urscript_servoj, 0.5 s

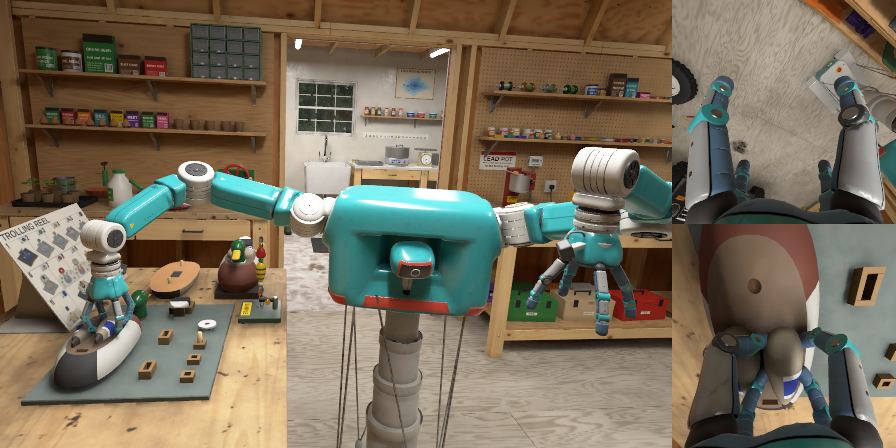R joints 47 106 -69 81 -70 70 108, 334 -681 88, -1 -1 -100, 54 84 -1, 45, tips 0 -29 122, 29 0 122, 0 29 122, -30 0 122. L joints 99 57 -66 81 -76 106 -42, 508 249 300, 1 0 -100, 0 -100 0, 126, tips 0 73 123, 73 0 123, 0 -73 123, -73 0 123. Torso joints 412. Base. Camera 1195 -60 569, -97 -12 -23, -13 99 4
servoj([0.8174, 1.8470, -1.1987, 1.4107, -1.2170, 1.2209, 1.8864]) # right
rq_move(164) # right
set_thumb([0.000, -0.029, 0.122]) # right
set_index([0.029, 0.000, 0.122]) # right
set_middle([0.000, 0.029, 0.122]) # right
set_ring([-0.030, 0.000, 0.122]) # right
servoj([1.7317, 1.0002, -1.1585, 1.4097, -1.3241, 1.8558, -0.7365]) # left
rq_move(0) # left
set_thumb([0.000, 0.073, 0.123]) # left
set_index([0.073, 0.000, 0.123]) # left
set_middle([0.000, -0.073, 0.123]) # left
set_ring([-0.073, 0.000, 0.123]) # left
set_torso([0.412])
set_base([0.000, 0.000, 0.0000])

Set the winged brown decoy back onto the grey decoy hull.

servoj([0.7937, 1.8073, -1.2142, 1.3850, -1.2213, 1.1909, 1.8791]) # right
rq_move(194) # right
set_thumb([0.000, 0.003, 0.103]) # right
set_index([-0.014, -0.001, 0.092]) # right
set_middle([0.000, -0.014, 0.091]) # right
set_ring([0.014, -0.001, 0.091]) # right
servoj([1.7367, 0.9880, -1.1614, 1.3964, -1.3265, 1.8589, -0.7373]) # left
set_base([0.000, 0.000, -0.0001])
